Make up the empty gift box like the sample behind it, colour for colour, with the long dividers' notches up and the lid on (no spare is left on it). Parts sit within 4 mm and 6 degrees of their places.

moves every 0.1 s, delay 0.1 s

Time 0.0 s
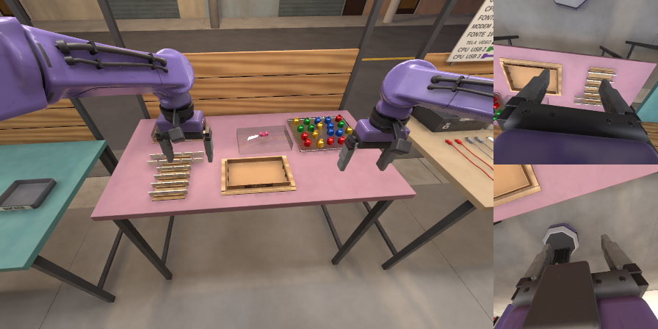C545 R573596344500600500600500500094e607530268 L461594350500600500400500500094e438513273 E499545

hold
B500500496
B500500486
B500500471
R502500499 B500500457
L503499500 B500500445
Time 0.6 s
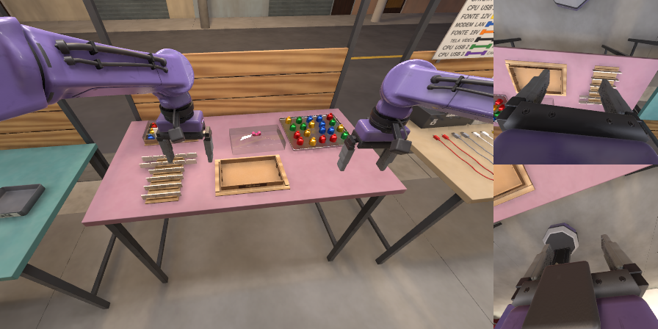C545 R573596344500600500600500501094e607530267 L462594350500600500400500500094e439513273 E499545

R503500499 B500500435
L502500500 B500500428
R501500499 B500500425
B500500425
B500500427
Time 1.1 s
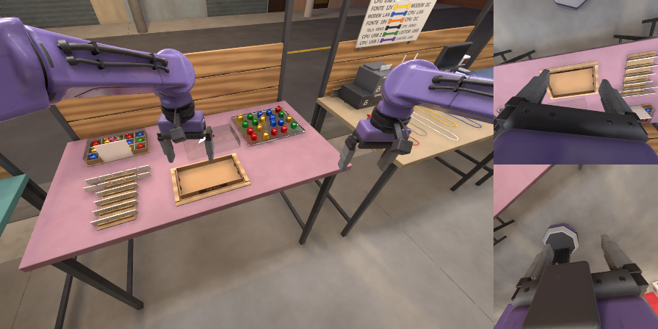C545 R574596344500600500600500501094e607531267 L462594350500600500400500500094e438513273 E499545

B500500432
B500500439
B500500450
R498499500 B500500463
L498500499 B500500477
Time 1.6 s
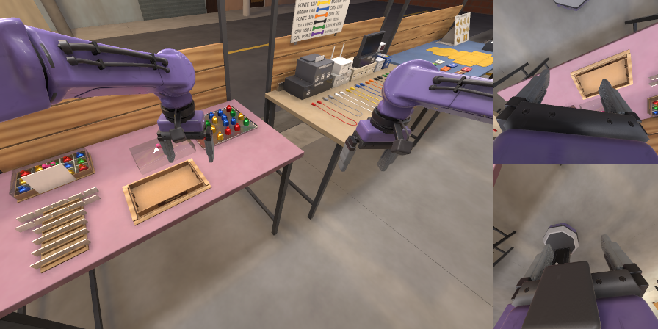C545 R574596344500600500600500501094e607531267 L462594350500600500400500500094e438514273 E499545

hold
R497500501 L497500500 B506500499
R498500501 B515500501
B526500500
B536500500
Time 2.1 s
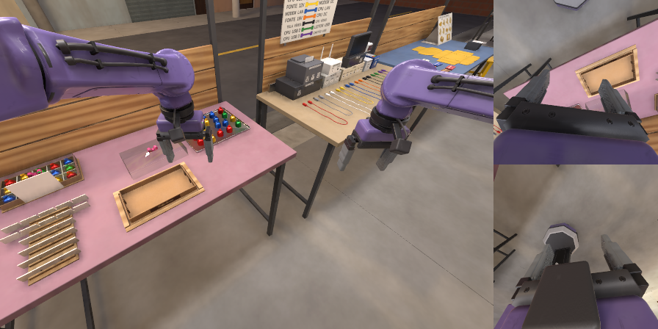C545 R573596344500600501600500501094e607531269 L461593350500600500400500500094e438514275 E499545

L501502504 B545500500
B553500500
B559500499
B564500499
B567500499
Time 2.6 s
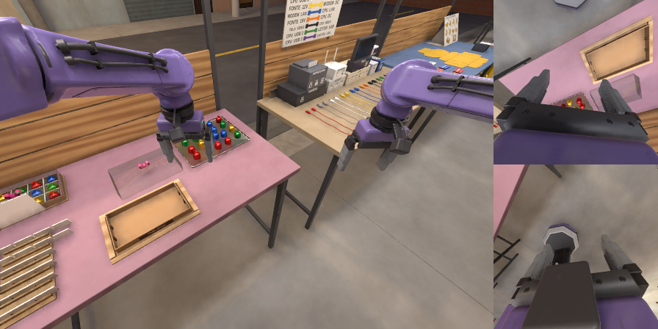C545 R573596344500600500600500501094e607530268 L461594350500600500400500500094e438513274 E499545

B570500499
B570500499
B569500499
B566500499
B561500499
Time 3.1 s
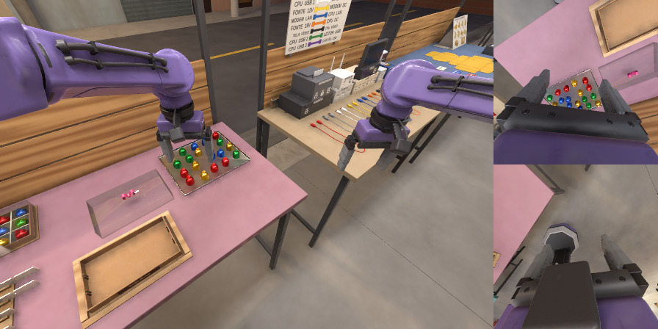C545 R573596344500600500600500501094e607530267 L461594350500600500400500500094e438513273 E499545

B555500500
B548500500
B539500500
B530500499
B520500500
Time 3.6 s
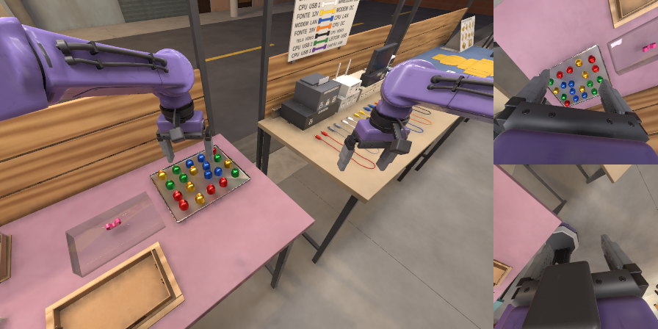C545 R573596344500600500600500501094e607530267 L461594349500600500400500500094e438513272 E499545

hold
B502500504
B500500512
B500500524
R498500502 L498501501 B499500535
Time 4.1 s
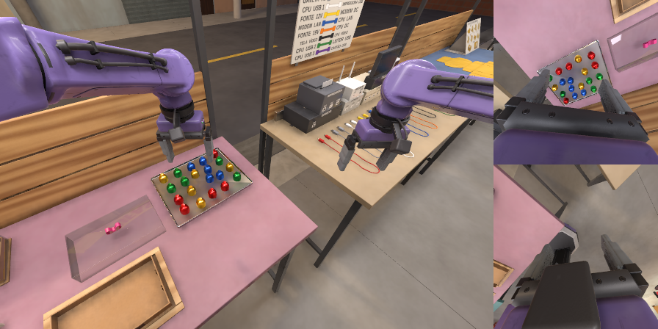C545 R573596344500600500600500501094e606530268 L461593350500600500400500500094e438513274 E499545

B500500545
L497500500 B500500554
R498500499 B500500562
B500500568
R499500500 B500500574
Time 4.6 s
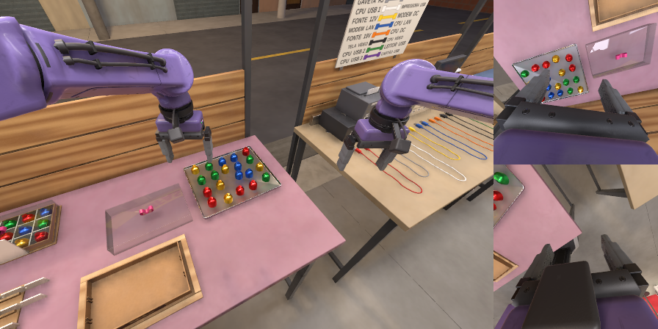C545 R573596344500600500600500501094e606530268 L461594350500600500400500500094e438513273 E499545

L499500500 B500500578
B500500581
B500500582
R499499499 B500500582
B500500580
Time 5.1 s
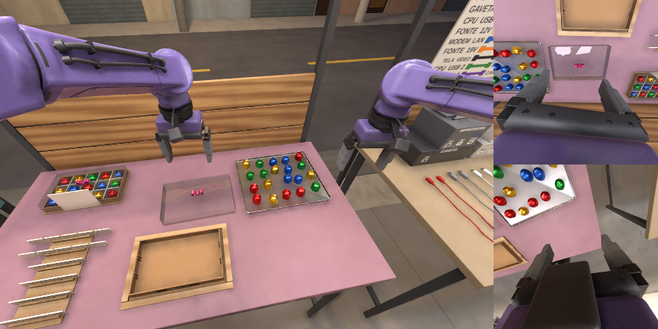C545 R573596344500600500600500501094e606530268 L461594350500600500400500500094e438513273 E499545

B500500577
B500500572
B500500566
B500500559
R501500499 B500500550
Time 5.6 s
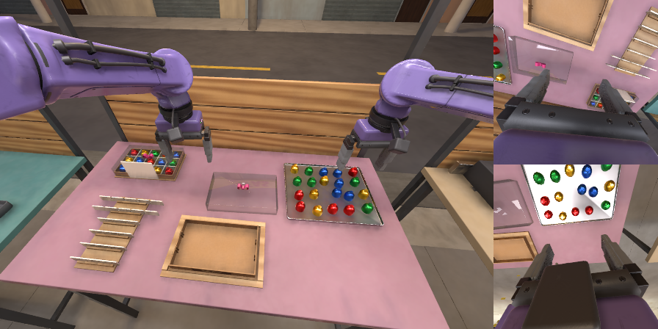C545 R573596344500600500600500501094e606530268 L461594350500600500400500500094e438513273 E499545

L501500500 B500500541
B500500531
R502500499 L502500500 B500500521
hold
R502500499 L502500500
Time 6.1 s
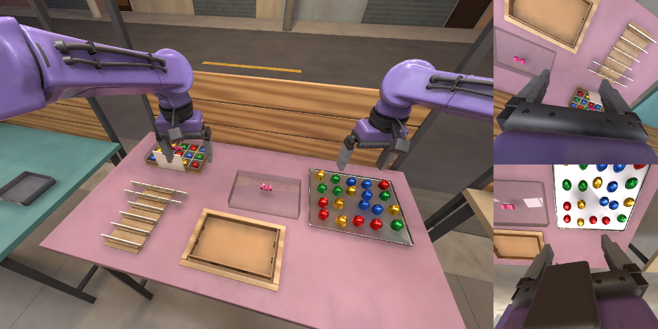C545 R573596344500600500600500501094e607530268 L461594350500600500400500500094e438513273 E499545

hold
hold
hold
hold
hold
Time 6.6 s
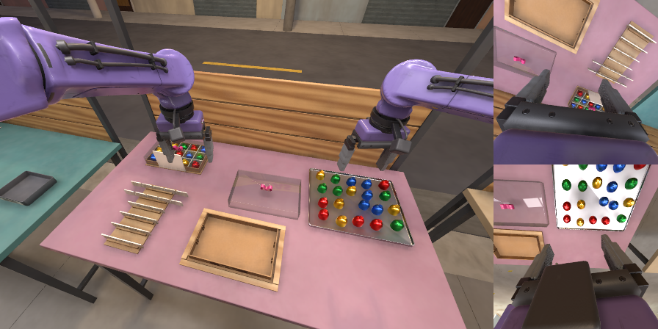C545 R573596344500600500600500501094e607530268 L461594350500600500400500500094e438513273 E499545

E499512
E496533
E494552
E494552
hold
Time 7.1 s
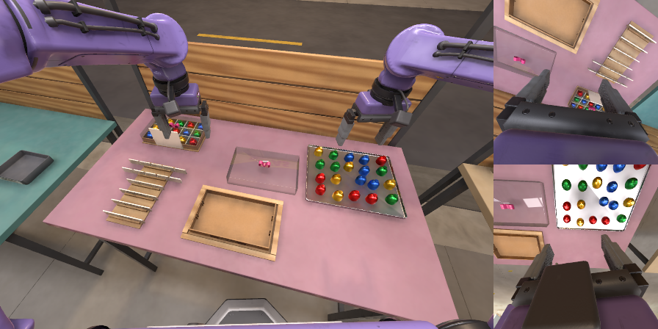C554 R571593348500600500600500503094e606527272 L459591351500600500400500498094e437510274 E498555

hold
hold
hold
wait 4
L502503500499504500500
L505509499498510500500e494505509
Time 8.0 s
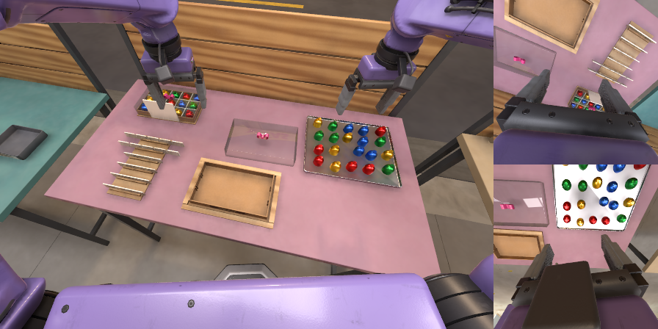C558 R570592349500600500600500503094e606526274 L458590352500600500400500497094e437509275 E498558

L509517499496519499500e488511516
L512524499494528498500e482517523
L515530501493537497500e477524529
L516533503494544495500e472531534
L514535506496548493500e468539535
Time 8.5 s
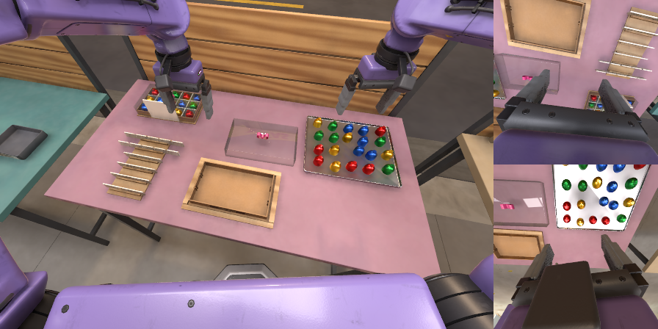C558 R570592349500600500600500503094e606526274 L463599352501600492407503535094e429518286 E498558

L510534510498550491500e464547534
L502534516501550490500e461554531
L492533522504548489500e459559526
L479534528507545489500e458562519
L464535531508540491500e458564511
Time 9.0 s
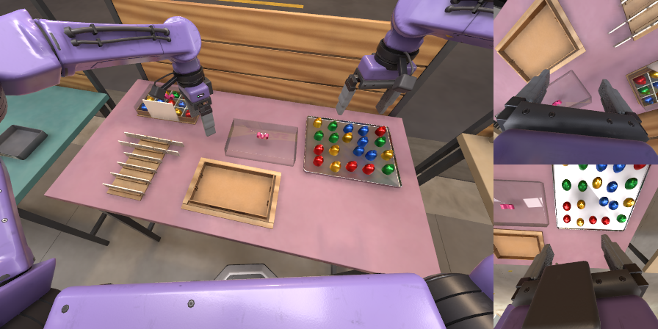C558 R570592349500600500600500503094e606526274 L465614358507599488459513590094e412542299 E498558

L449537531509534494500e459563503
L436539528509528498500e462559496
L427539523509523501500e464553489
L423538516507519504500e468547485
Re500500500 L424534509505515506500e473539484
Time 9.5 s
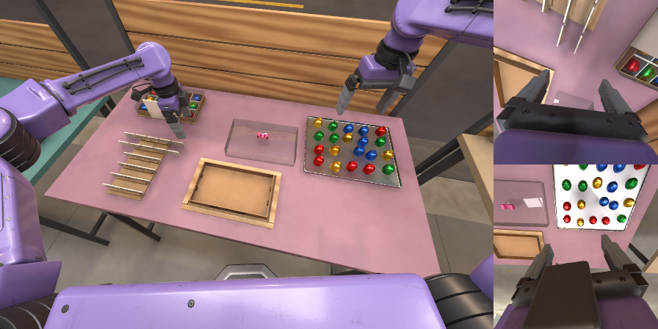C558 R570592349500600500600500503094e606526274 L440631371509600497506503600094e396567297 E498558

L431530503503511506500e478531483
L442523499502508506500e482524484
L459516498501505505500
L476508498501503503500
L491503499
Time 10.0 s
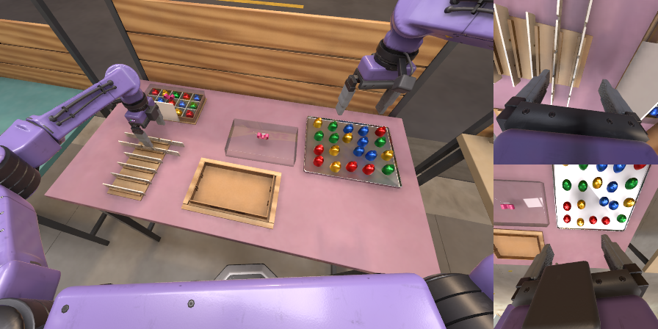C558 R570592349500600500600500503094e606526274 L413642372501600499521500598094e389577292 E498558

hold
hold
hold
L500500500500500500460
L500500500500500500460
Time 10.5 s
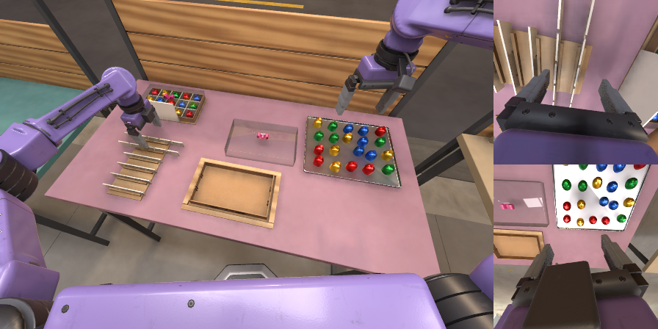C558 R570592349500600500600500503094e606526274 L412643372500600500522500598094e389577291 E498558

L500500500500500500460
L501500500500500500461
hold
hold
L500500500
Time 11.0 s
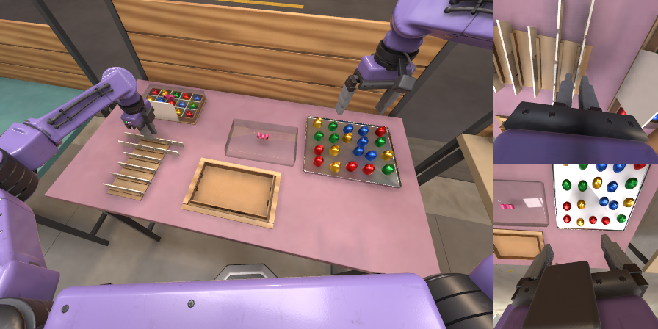C558 R570592349500600500600500503094e606526274 L412643372500600500522500598017e389577292 E498558

L500506500
L500513501500500501500
L500516501
L500514501
hold
L500504500
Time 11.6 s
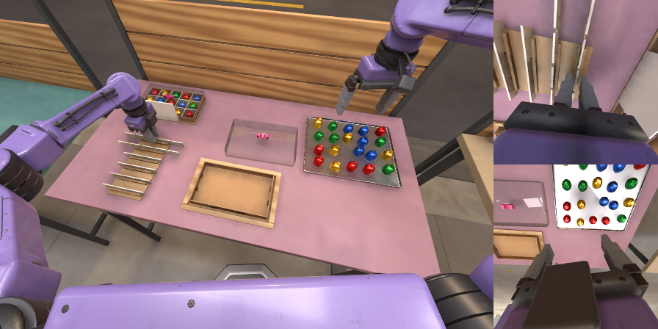C558 R570592349500600500600500503094e606526274 L412648372499600500522500598017e390579292 E498558

hold
hold
L500500500500500500483
hold
hold
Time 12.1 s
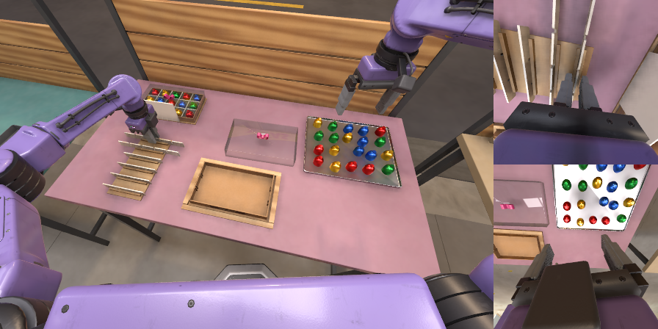C558 R570592349500600500600500503094e606526274 L412649372499600500522500598002e390579292 E498558

hold
hold
hold
L501486499
L504472497e495492497
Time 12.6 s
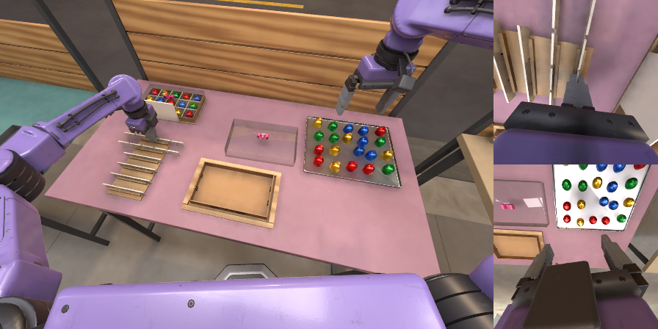C558 R570592349500600500600500503094e606526274 L412648372499600500522500598002e390579292 E498558

L517462490
L532463481500500499500
L546471474499500499500
L553480470
L557490468499500499500e499493500
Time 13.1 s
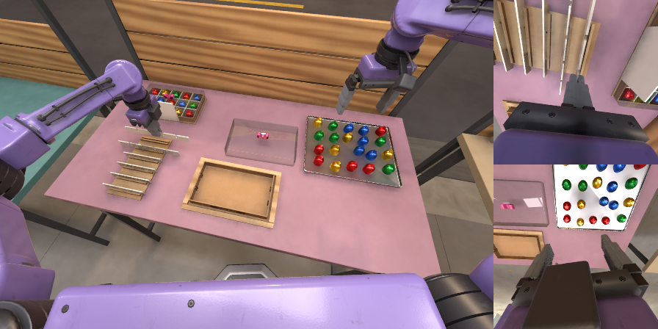C558 R570592349500600500600500503094e606526274 L426633364500600501522499598002e387572290 E498558

L558495466e502497502
L558499466499500498500e506499505
L559499466e510498509
L559500466e513497511
L559500466499500499500e516495513
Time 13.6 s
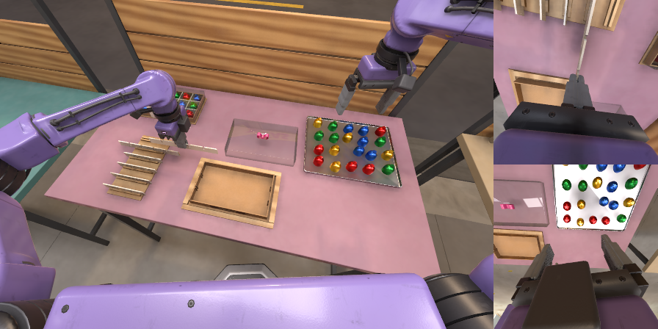C558 R570592349500600500600500503094e606526274 L452632349501600500522500598002e389571293 E498558

L558501466e519497515
L558502466499500498500
L557504467
L555507468
L549510472e528503516
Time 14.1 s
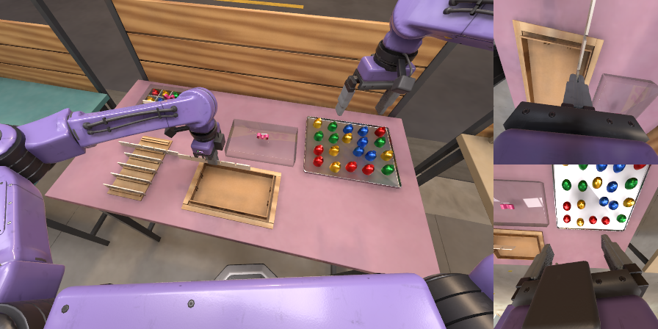C558 R570593349500600500600500503094e606527274 L477634334503600499522500598002e400569300 E498558

L540513477500500499500e525507513
L527515484e517510509
L515515491
L506510496
hold
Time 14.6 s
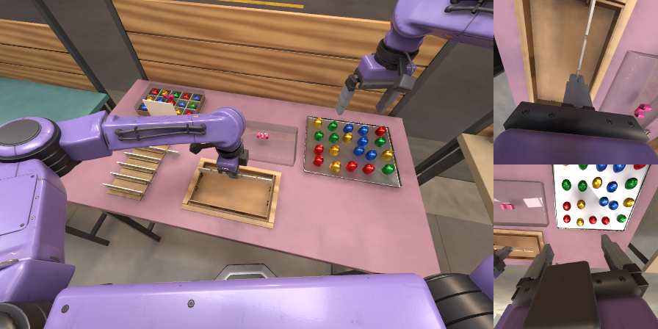C558 R570592349500600500600500503094e606526274 L489639327504600499522500598002e408572304 E498558

hold
hold
L500505499500501499500
L500509499
L498510499
L497508501
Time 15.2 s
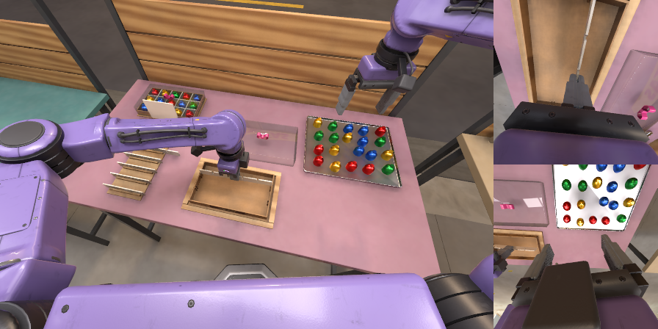C558 R570592349500600500600500503094e606526274 L489642327505600499522500597002e407573304 E498558

L497507501500500501500
L499507500500500502500
L501509500500500503500
L501511500501500503500
L501512500
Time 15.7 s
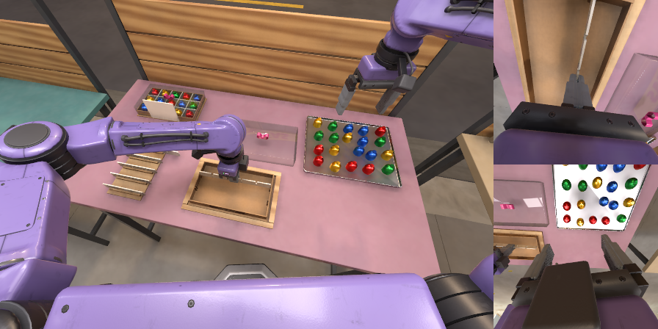C558 R570592349500600500600500503094e606526274 L489645327502600499523500597002e409574304 E498558

L501512499e504508501
L501508499500500501500e504508501
hold
hold
hold
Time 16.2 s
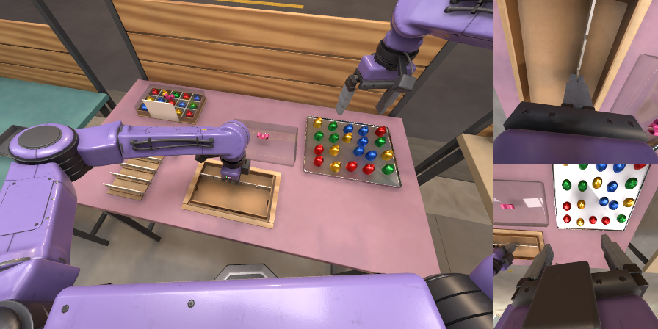C558 R570592349500600500600500503094e606526274 L489649327500600500522500597002e410577305 E498558

L500501500500500500515
hold
hold
hold
L499497500
L498487500
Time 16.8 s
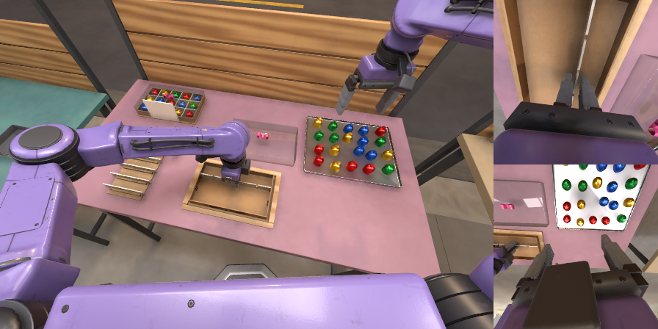C558 R570592349500600500600500503094e606526274 L489649327500600500522500597017e410577305 E498558

L494476502
L481469508
L465470515e472486487
L452477521e465493482
L445485524e465498480
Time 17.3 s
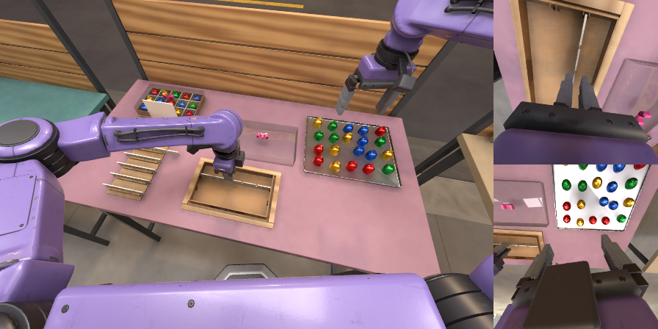C558 R570592349500600500600500503094e605526274 L481638331500600500523500597017e401570301 E498558

L442493525e467500479
L442497525e469502478
L442499524e472503478
L442499524e476503480
L442500525e479502481
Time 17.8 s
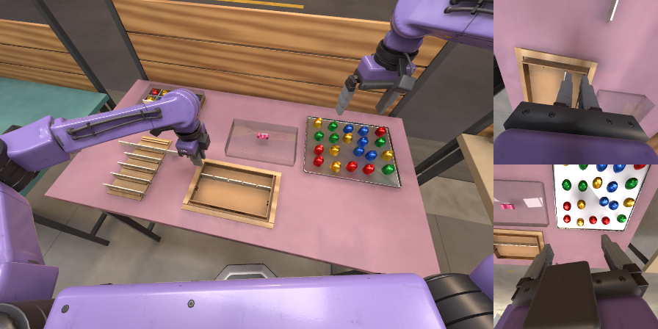C558 R570592349500600500600500503094e606526274 L456635342500600500523500597017e388571291 E498558

L442500525e483502483
L442501525e486502485
L442501525e489504488
L443503524e492505491
L444505523e494506493
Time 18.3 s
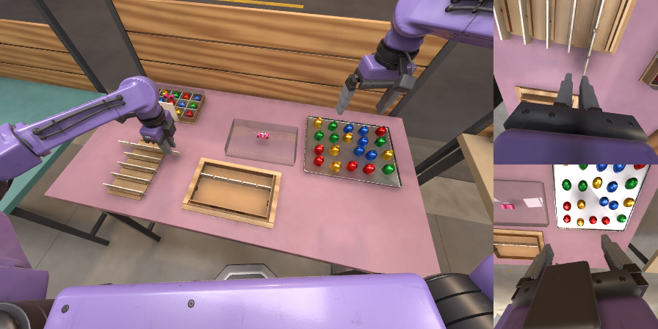C558 R570592349500600500600500503094e606526274 L430636353500600500523500597017e381573285 E498558

L450509521
L458512518
L472515512
L484514507
L493510503
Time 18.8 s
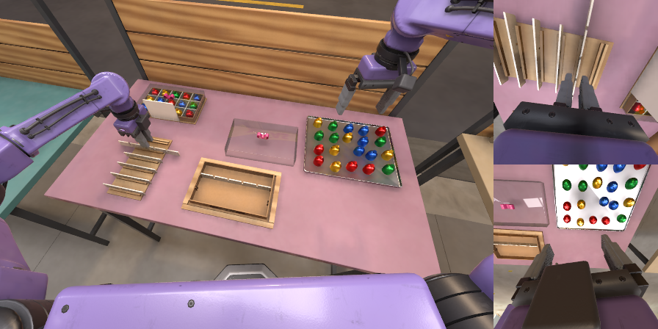C558 R570592349500600500600500503094e606526274 L411640361500600499522500597017e381575284 E498558

hold
hold
hold
L500508500
L500515501
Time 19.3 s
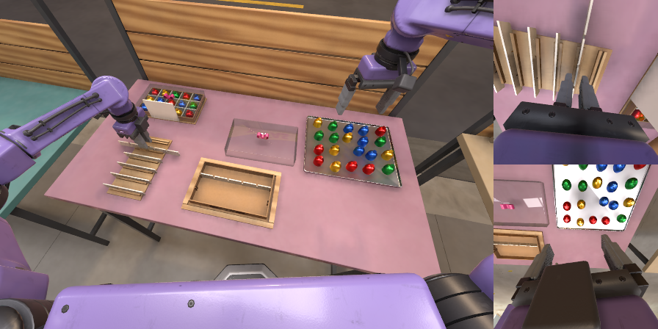C558 R570592349500600500600500503094e606526274 L410643362500600500522500597017e381576284 E498558

L500518500
L500514500
hold
L500503500501499500500
hold
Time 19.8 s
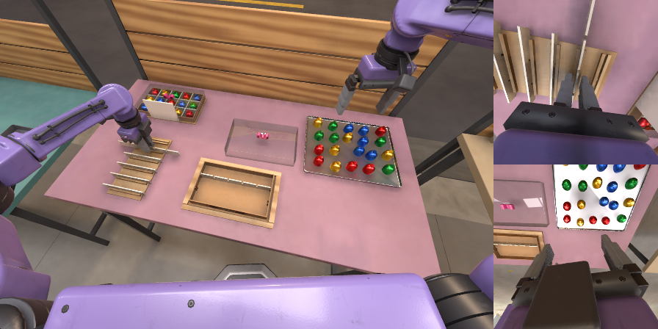C558 R570592349500600500600500503094e606526274 L410648362500600500522500597017e381577284 E498558

hold
hold
L500500500500500500483
hold
hold
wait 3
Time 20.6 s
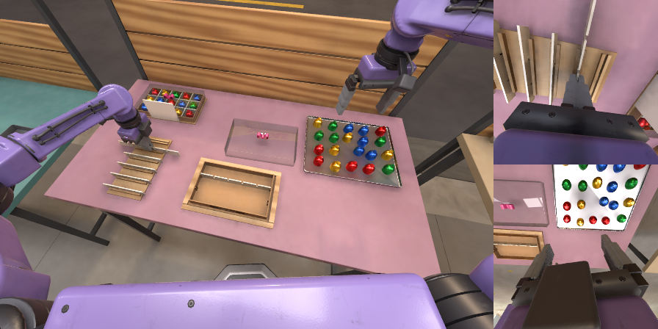C558 R570592349500600500600500503094e606526274 L410648362500600500522500598002e381577284 E498558

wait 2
L501486499
L504473497e497492498
L517463490e495489495
L533464480e495488495
L547472473499500499500e497488497
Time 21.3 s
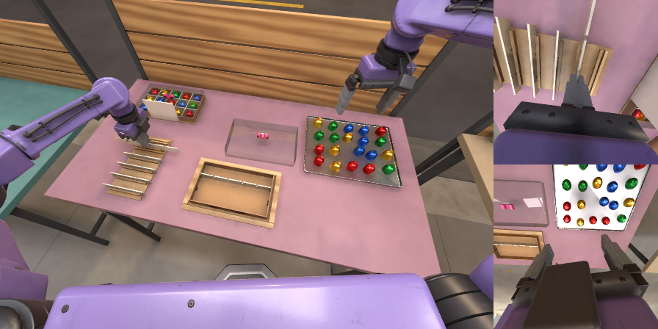C558 R570592349500600500600500503094e606526274 L413639360500600501522499598002e380574282 E498558

L553482468e499491499
L556491466e502495503
L558496465499501499500
L558499465499501498500
L558500465
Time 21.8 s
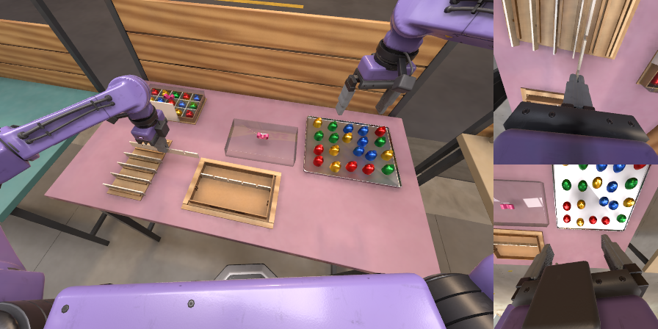C558 R570592349500600500600500503094e606526274 L437633346501600501522499598002e381571284 E498558

L558500465e513499515
L558500465499500499500
L558501465
L558502465499500498500
L557504466e527500523
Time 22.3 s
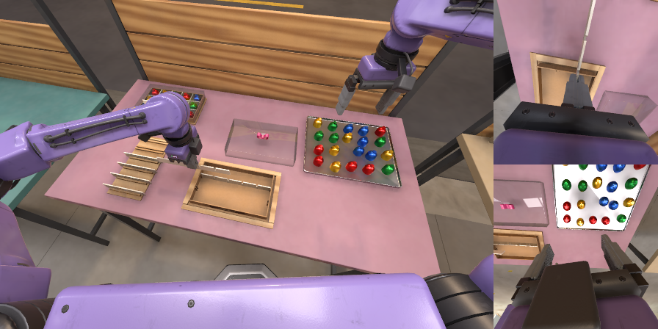C558 R570592349500600500600500503094e606526274 L462633330502600500522500598002e389569292 E498558

L555506467
L549510471
L540514476500501499500
L527516484
L515515490
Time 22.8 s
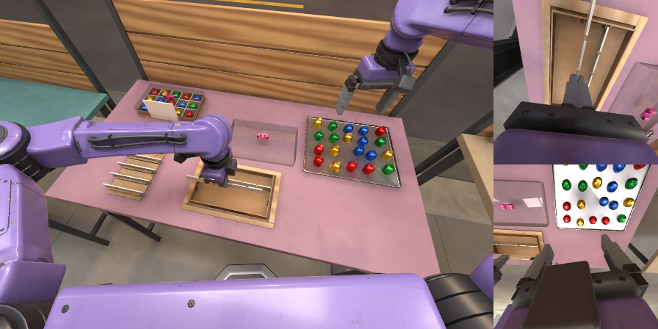C558 R570592349500600500600500503094e606526274 L484637317503600499523500597002e401570301 E498558

L506510496
L501505499500500499500
L500501500e498505499
hold
hold
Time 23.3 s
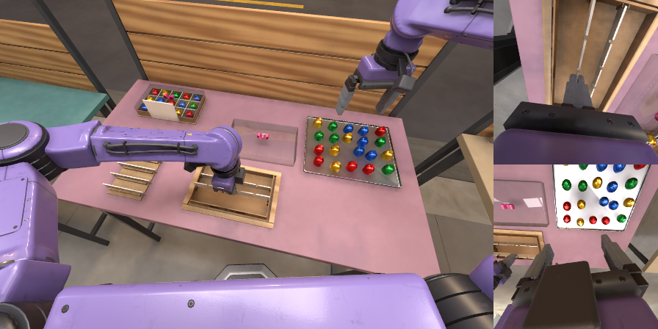C558 R570592349500600500600500503094e606526274 L487641316504600499523500597002e403572301 E498558

hold
L499503500
L499505500
L498507500500499500500
L497507501
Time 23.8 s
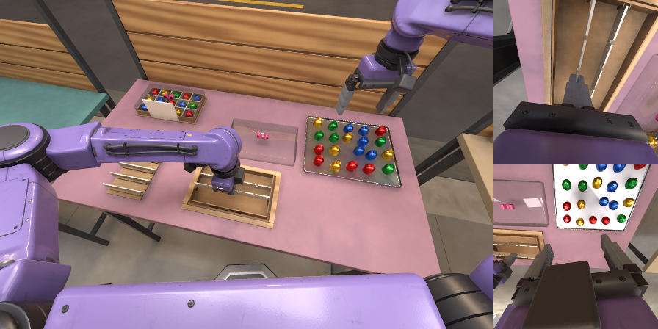C558 R570592349500600500600500503094e606526274 L486642316504600499523500597002e402573301 E498558

L497507501500500501500
L498507500
L500509500501500503500
L501512500501500503500
L501513500501500503500
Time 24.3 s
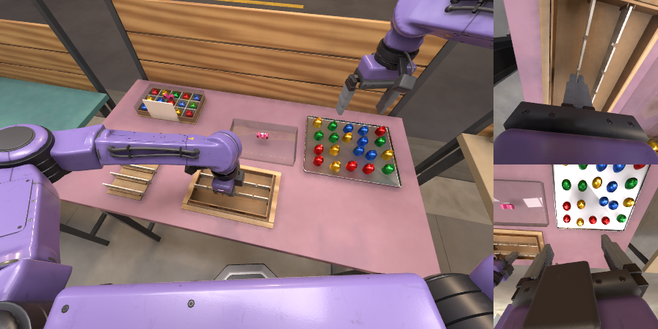C558 R570592349500600500600500503094e606526274 L486646316501600500522500597002e404574302 E498558

L501512499
hold
hold
hold
hold
L500501500500500500515
